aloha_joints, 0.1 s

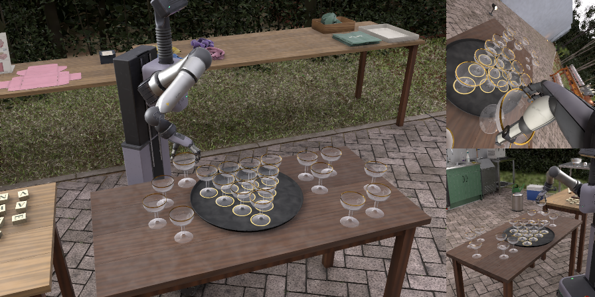R joints 126 -3 -73 126 -86 85 42, 327 -379 247, 0 0 -100, 95 32 0, 80, tips 11 -10 103, 18 81 105, 4 85 105, -11 82 102. Torso joints 773. Base. Camera 1033 -1608 1055, -36 80 -48, 92 40 -3
[2.194, -0.061, -1.270, 2.196, -1.502, 1.486, 0.736, 1.00, 0.011, -0.010, 0.103, 0.018, 0.081, 0.105, 0.004, 0.085, 0.105, -0.011, 0.082, 0.102, 0.773, 0.000, 0.000, 0.000]

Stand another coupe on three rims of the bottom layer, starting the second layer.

[2.191, -0.222, -1.150, 2.140, -1.461, 1.459, 0.838, 0.82, 0.011, 0.023, 0.106, 0.017, 0.065, 0.106, 0.004, 0.074, 0.105, -0.010, 0.077, 0.103, 0.773, 0.000, 0.000, 0.000]
